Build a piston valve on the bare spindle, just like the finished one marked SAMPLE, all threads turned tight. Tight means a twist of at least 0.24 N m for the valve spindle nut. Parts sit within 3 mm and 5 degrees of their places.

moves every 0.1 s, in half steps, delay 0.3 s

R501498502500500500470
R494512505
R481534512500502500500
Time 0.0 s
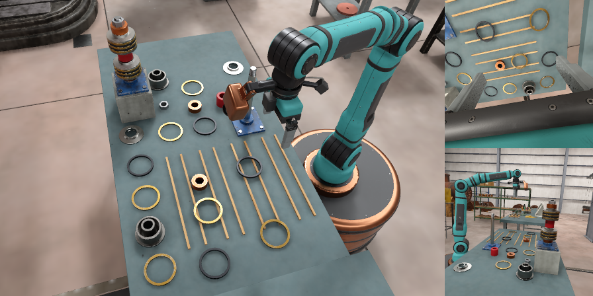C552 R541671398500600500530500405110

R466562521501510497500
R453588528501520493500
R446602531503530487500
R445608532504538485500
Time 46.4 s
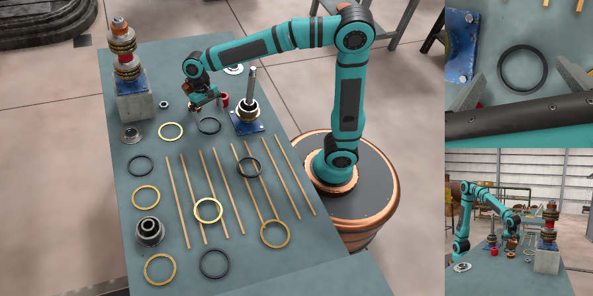C552 R498767493525592470424500436110

R502532499
R502530499
R502522499
hold
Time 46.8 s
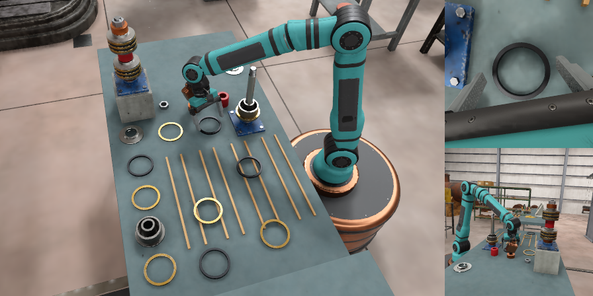C552 R498772493525592470424500435110

hold
hold
hold
R502498499500498500472
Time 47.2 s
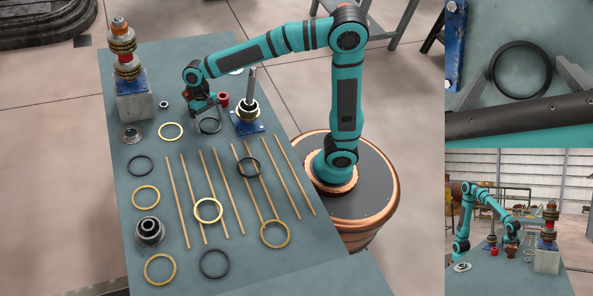C552 R498776493525592470424500435110

hold
hold
hold
hold
hold
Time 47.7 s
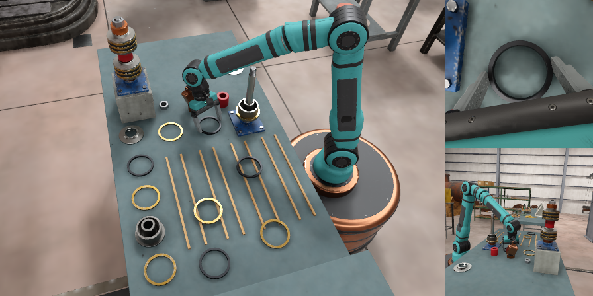C552 R498776493526592470424500435097

R502484499
R504460500500502500500
R506426499500506500500
R512396501497512499500
R515374499494520496500
R520364499490530494500
R521360498487538491500
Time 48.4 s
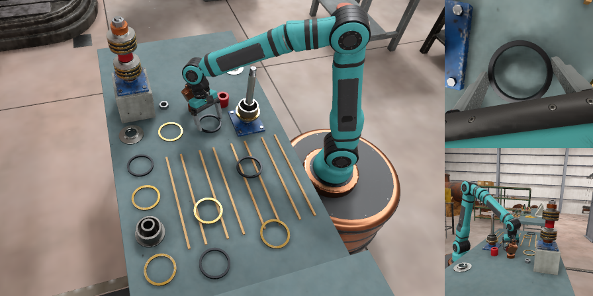C552 R498772493525592470423500436097

R521360498487542491500
R521362498485544492500
R524364499485546492500
R524364499483546493500
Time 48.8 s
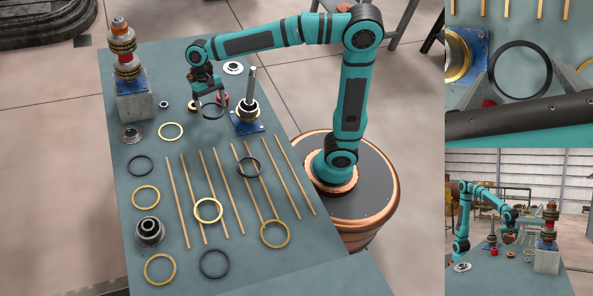C552 R501752493523590463415500447097

R524364499482546496500
R524364499483544497500
R525364501483544497500
R530366503483546497500
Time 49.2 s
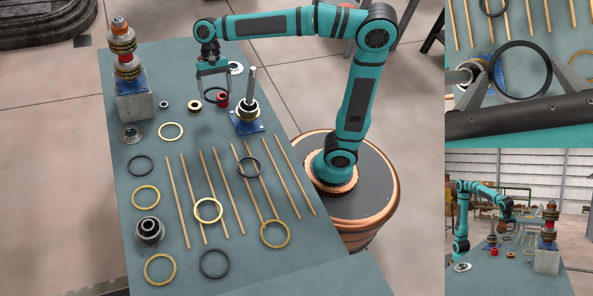C552 R504730493515586451404500470097

R536368504482546500500
R553386507483546502500
R578416513481546503500
R603450518484542504500
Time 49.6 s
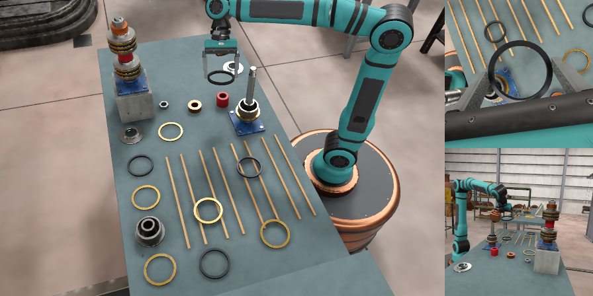C552 R507709493503580441400500495097

R622476524486538503500
R615510525490528503500
R592552519
R560592513498508501500
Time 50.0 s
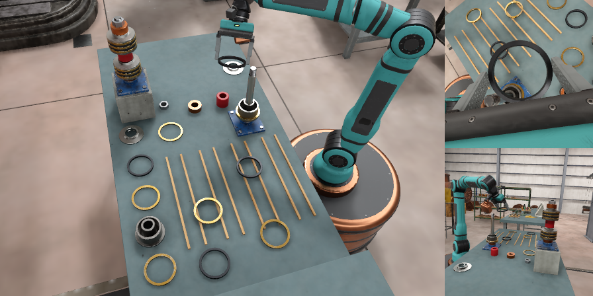C552 R518694495486574434402500521097

R530622507
R515634504
R507640501
R504636500
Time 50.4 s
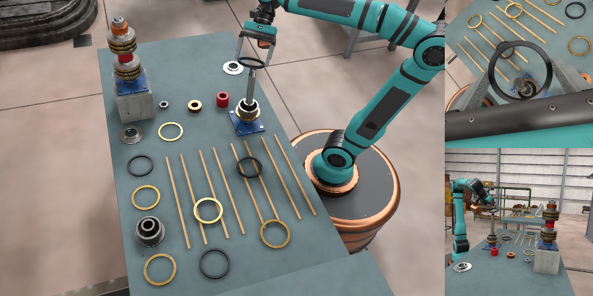C552 R533700498477571433405500533097

R504628500
R503616501
R503606501
R503590501
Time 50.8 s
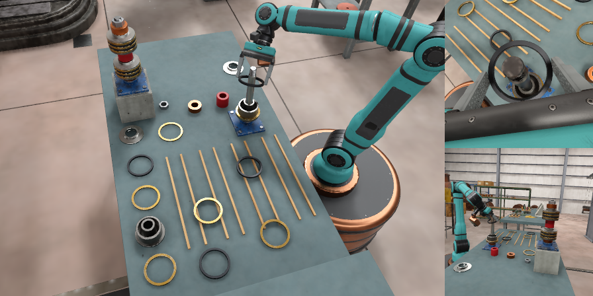C552 R535722498476571433406500533097

R503574501
R504556500
R503544501
R502532499
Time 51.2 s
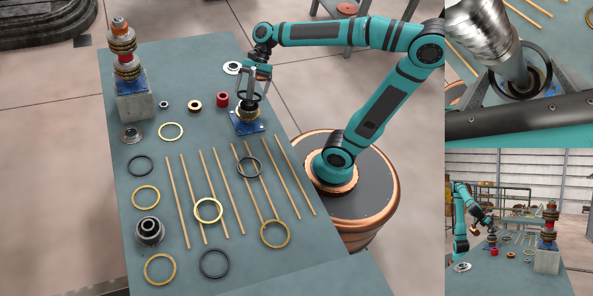C552 R535740498476571433406500533097

R502522499
R502514499
hold
hold
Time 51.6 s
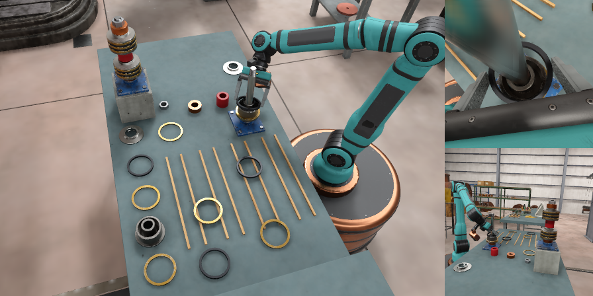C552 R535748498476571434406499533097

hold
hold
R504498504500500500500
R504500509
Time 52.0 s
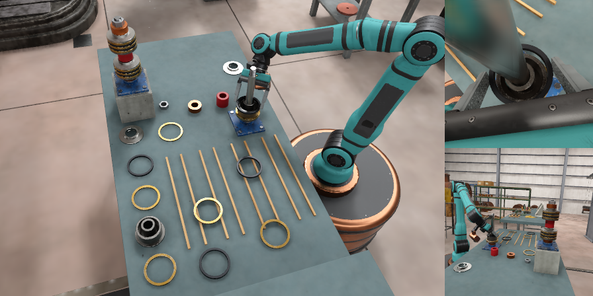C552 R535750498477571434406500533097

R504506509
R504516507
R504526503
R503532501
R503534501
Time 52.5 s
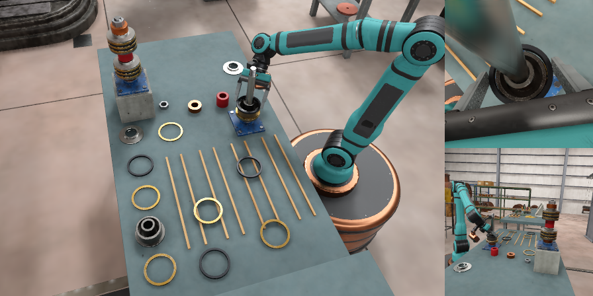C552 R535750499477571434406500533097

R503530501
R503520501
hold
hold
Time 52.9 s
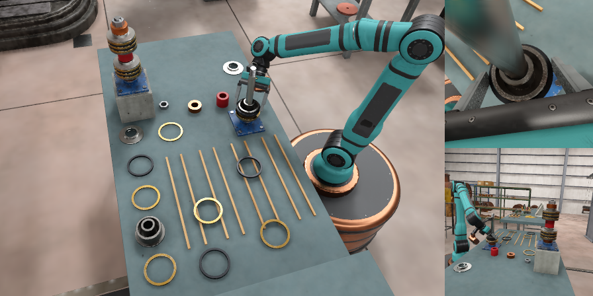C552 R535755500477571434406500533097

hold
R502500499502502499513
hold
hold
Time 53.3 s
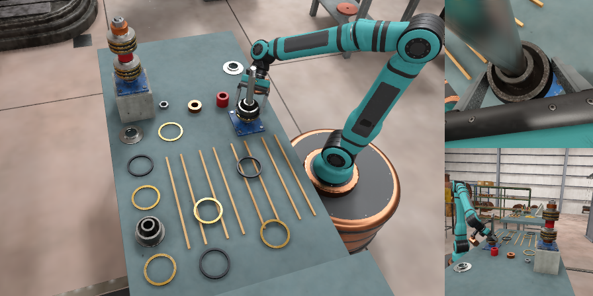C552 R535758500476571433406500533097

hold
R504494503
R507478519
R513456534
R515426544
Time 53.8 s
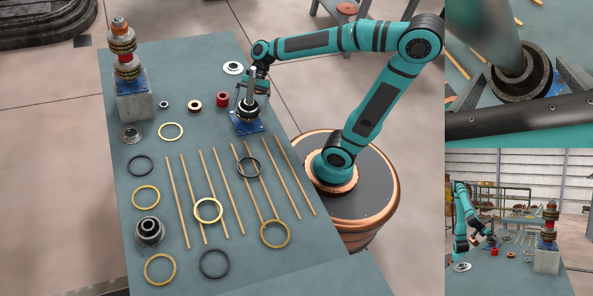C552 R535758500476571434406500534110

R515400539
R509376518
R502364495502502499500
R494358474502504499500
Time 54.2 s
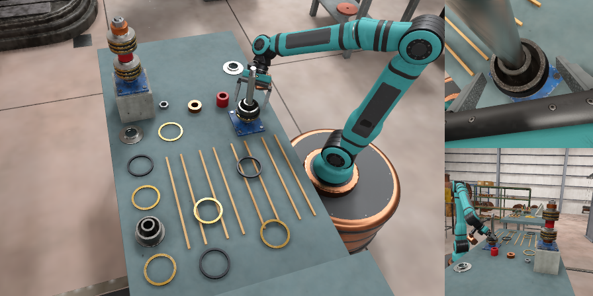C552 R537753504476571434406500534110

R489358461504506498500
R484360450504508500500
R482364442504508500500
R479368432504510500500
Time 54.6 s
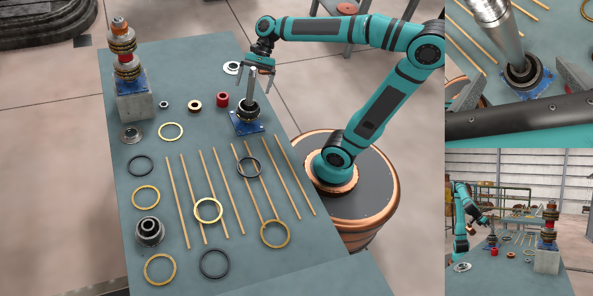C552 R537733505476572435406500535110

R475376423504510498500
R471388410504510498500
R466404396504510498500
R462426383504510498500
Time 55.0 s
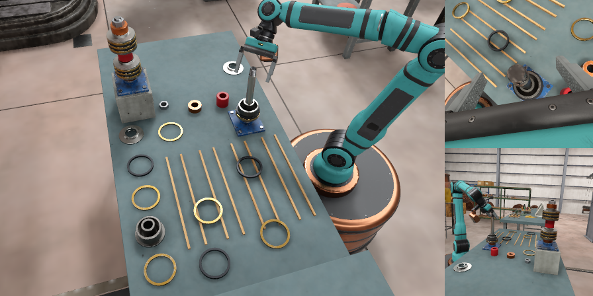C552 R534712497474574439408500539110

R459448373505510497500
R457468365504510498500
R455484361504510498500
R455494361504510498500
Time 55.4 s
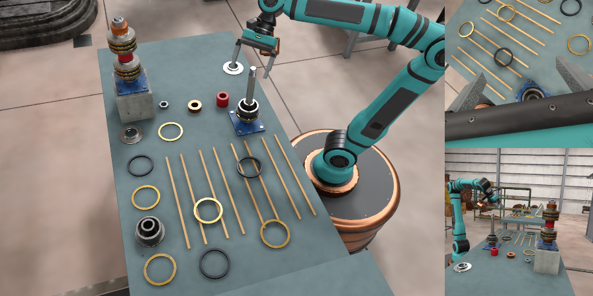C552 R528696482471577443411500545110

R455506361504510498500
R456522363505510497500
R458540367505510497500
R460562375505510497500
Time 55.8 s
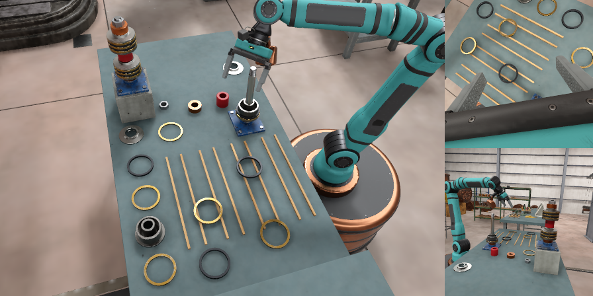C552 R521692460470579447413500550110

R464580384504510498500
R467596394504510498500
R471606401504510498500
R471614407505510497500
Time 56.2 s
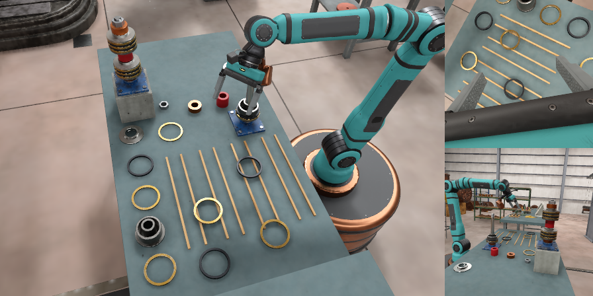C552 R514697439468581451416500555110

R473620415505510497500
R475624419504510496500
R476626425504510496500
R477628427504508496500
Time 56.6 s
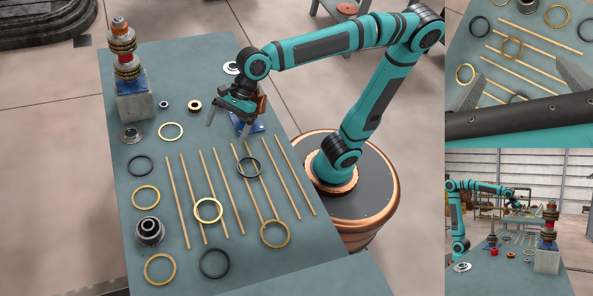C552 R508712423467583455420500560110

R479628430504508496500
R479626432505508497500
R481624436
R484614441502504499500
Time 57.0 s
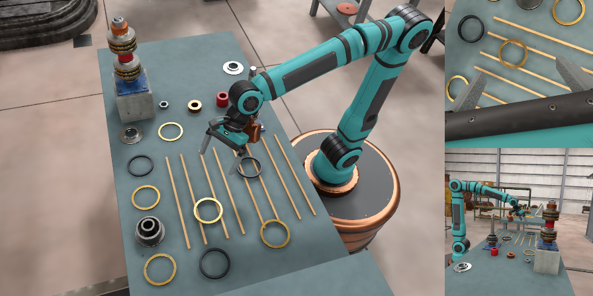C552 R503732410466585460423500564110

R487604451501504497500
R489590456
R488578463
R492554475
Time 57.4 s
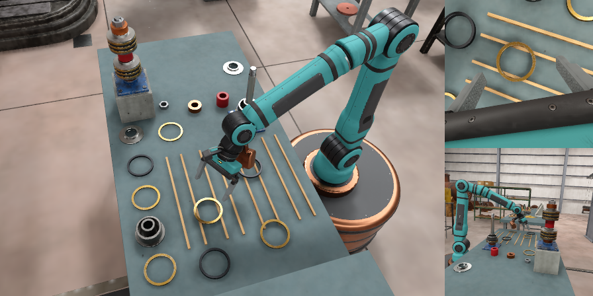C552 R500752400466586463425499567110

hold
hold
R503500501
hold
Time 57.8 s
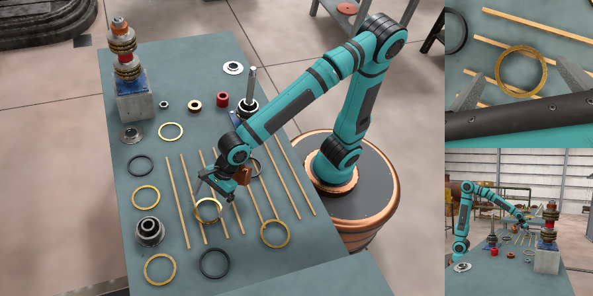C552 R497766393467587464426500568110

hold
hold
R501504502
R502512504
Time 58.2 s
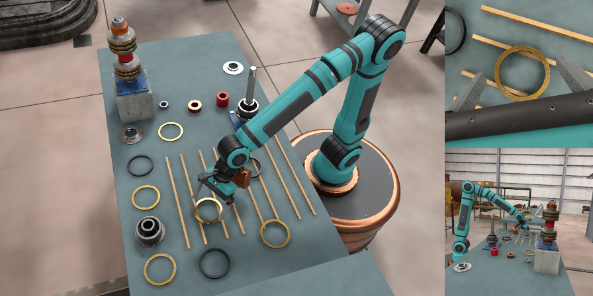C552 R497768393467587464426500568110

R502520504499500503500
R502522504
R501522502
R501520502
R501516502
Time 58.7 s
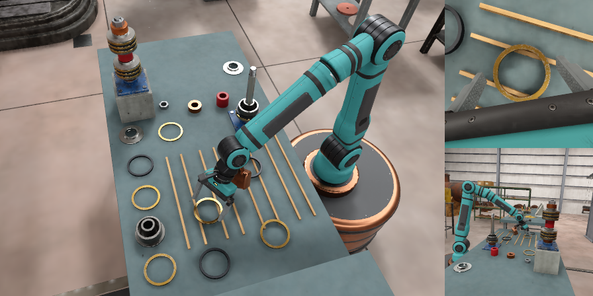C552 R497769393466587463426500568110

hold
hold
hold
hold
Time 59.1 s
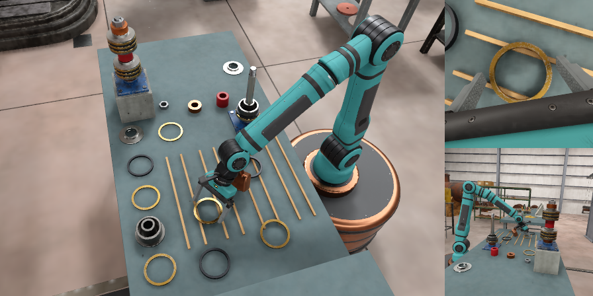C552 R497773393466586463426499568110

R501498502500500500474
hold
hold
hold
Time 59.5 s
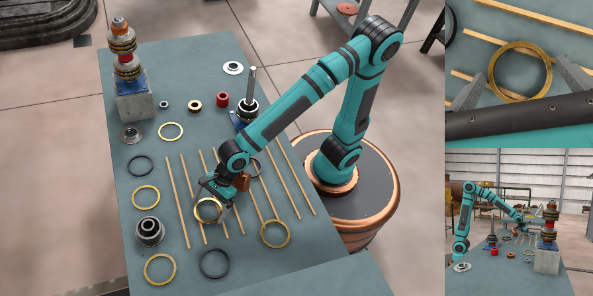C552 R497774393466586463426499568109

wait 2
R503484501
R504460504
R511426513
R521398523497498499500
R529378535496498502500
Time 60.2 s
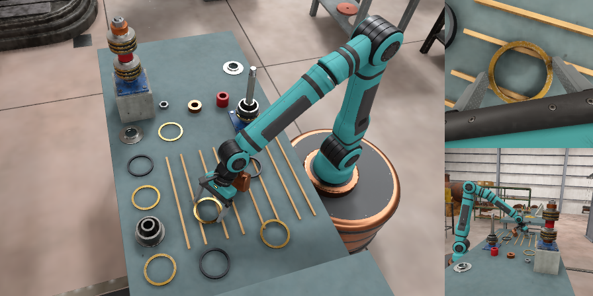C552 R497773393466586463426499568100

R535370543496498502500
R538366550495496503500
R540366554496496504500
R541368555494496505500
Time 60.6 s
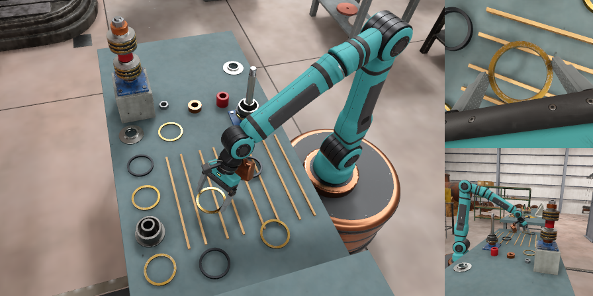C552 R500758397466586462426500567100

R542368557494496505500
R543370559494496505500
R544372561494496505500
R546374564494496505500
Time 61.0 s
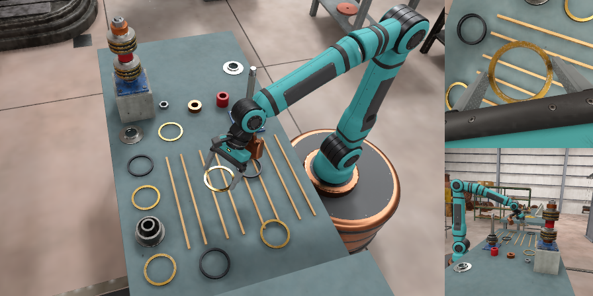C552 R507737405465584459424500565100

R547376568494496505500
R548382574494496505500
R549386581494496505500
R550400591494496505500
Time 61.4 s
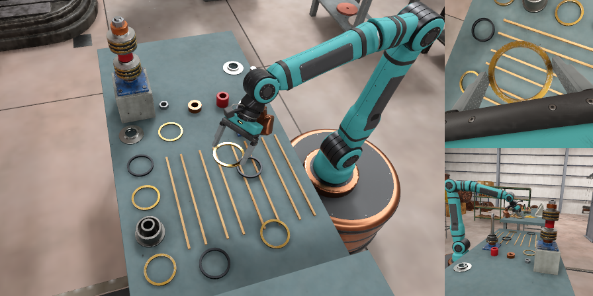C552 R514717414464582455423500564100

R552418604492496506500
R552442617492496506500
R550464627494496505500
R546482633494496505500
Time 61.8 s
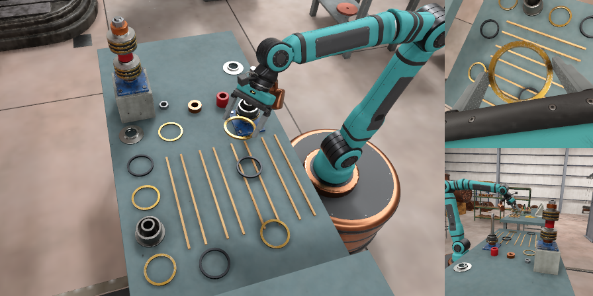C552 R521700427463579452421501562100

R540494639496496504500
R534498640494496505500
R527498643496496504500
R519498645496498504500
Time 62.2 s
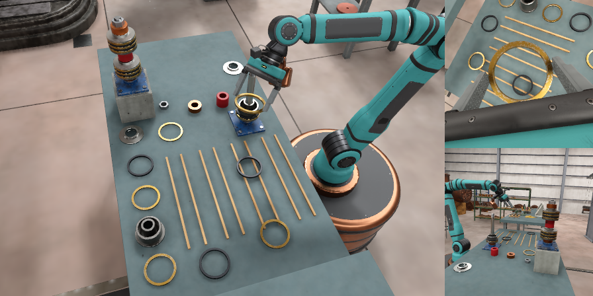C552 R529694447461576447420501560100

R511500647495498503500
R506502647495498503500
R504506646
R502524633496498502500
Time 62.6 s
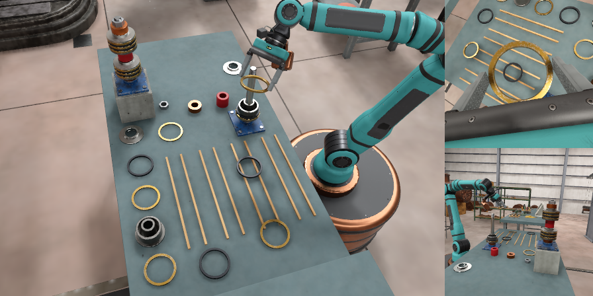C552 R534694470461573444418500558100

R501552609
R498588577
R500616545
R501634520
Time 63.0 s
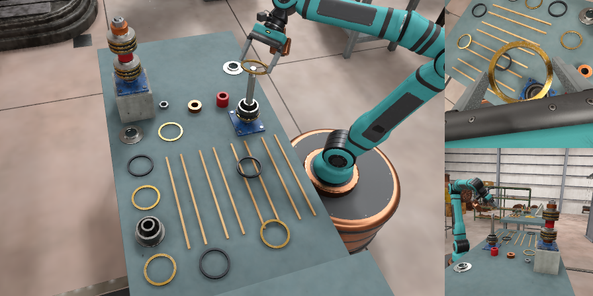C552 R534695491460571442418500557100

R502642508
R504640503
R503634501
R503622501
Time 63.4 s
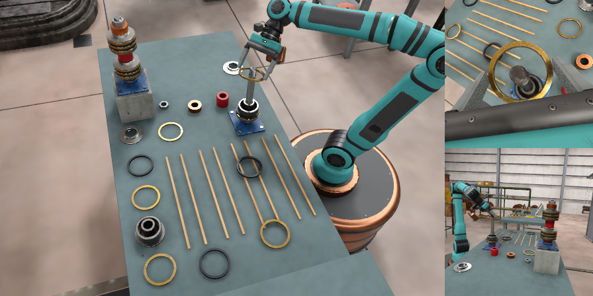C552 R534713499460570441417501556100

R503608501
R503592501
R503574501
R504556500
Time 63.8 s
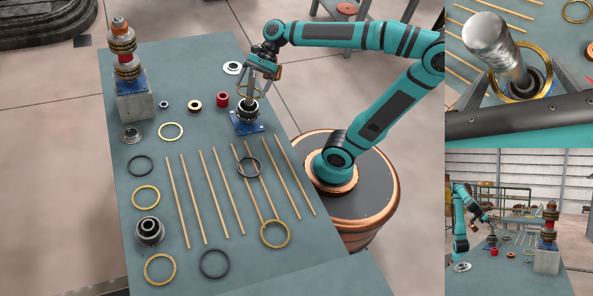C552 R534735499460570441417501556100

R504538500
R503524501
R501514502
R502508499
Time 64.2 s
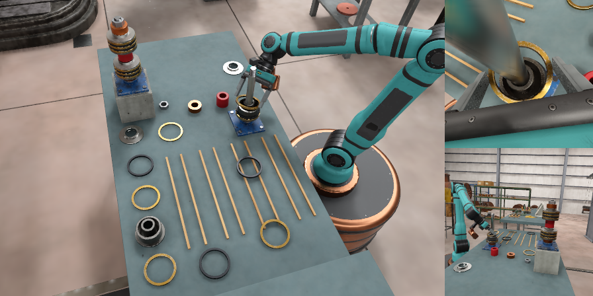C552 R534747499460571441417501556100

R502504499
hold
hold
hold
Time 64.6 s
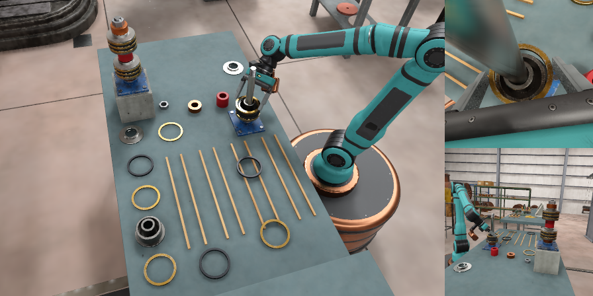C552 R534750499460571441418501557100

R504496503
R507498505500502500500
R507506505
R506518504
R503528501
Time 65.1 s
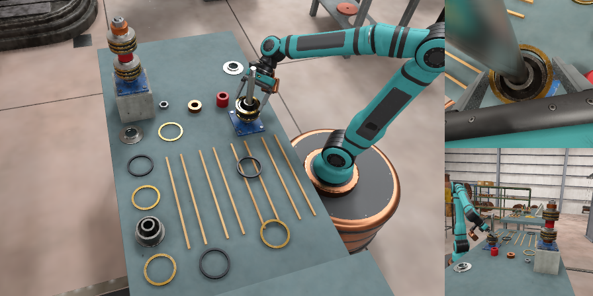C552 R534750499460571441418501557100

R501532502
R501524502
R503512501
hold
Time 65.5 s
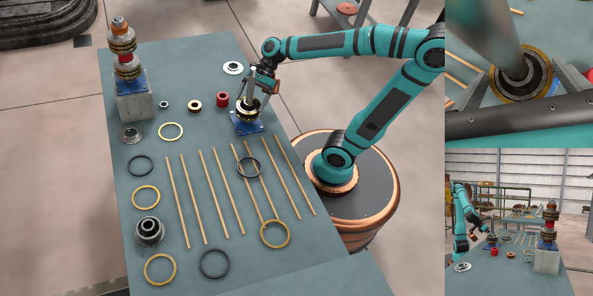C552 R535752500460571442418501557100

hold
hold
R502500499500500500511
hold
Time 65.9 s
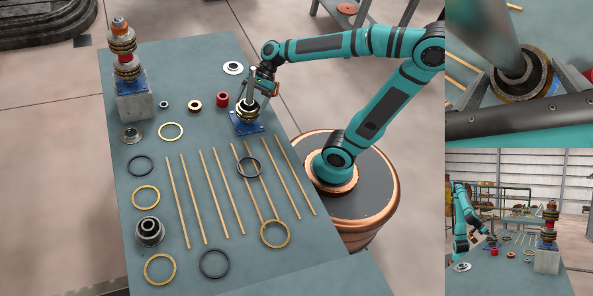C552 R535756500460571442418501557100

R502498499
hold
R504494503
R512480514
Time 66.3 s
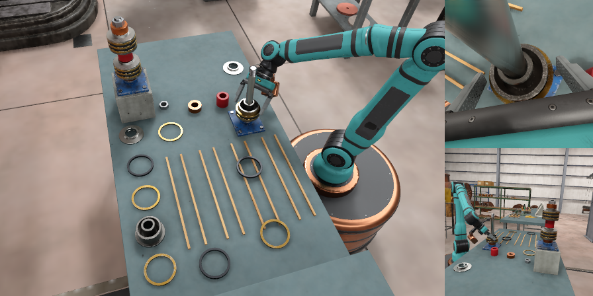C552 R535756500460571442418500557110

R523462529
R547444541501498502500
R570438541503496501500
R597450516504492498500
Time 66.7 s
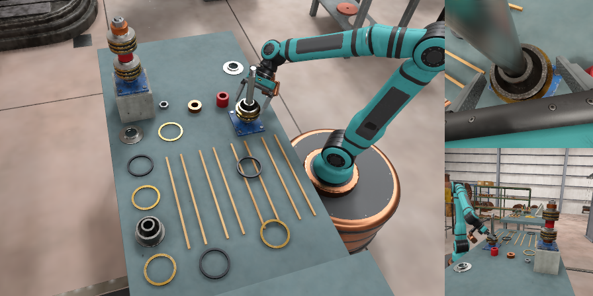C552 R536754501460571442418501557110

R614466481505486497500
R613484439507480496500
R598496409509474496500
R571502386511472495500
